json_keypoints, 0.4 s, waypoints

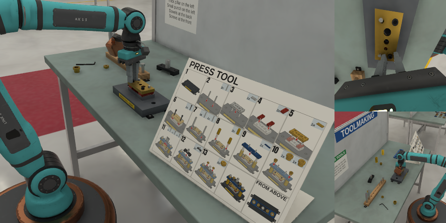R 413 -158 953, 0 0 -100, -100 5 0, 20. Base. Camera -460 -871 1418, 74 47 -48, 54 -84 3
{"arm": {"points": [412.8, -157.2, 1073.4, 432.8, -158.6, 953.4, 392.4, -156.5, 953.5]}, "base": [0.0, 0.0, 0.000]}

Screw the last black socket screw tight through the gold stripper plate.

{"arm": {"points": [412.2, -157.7, 1073.6, 418.9, -149.7, 953.6, 406.4, -165.9, 953.6]}, "base": [-0.2, -0.1, 0.000]}
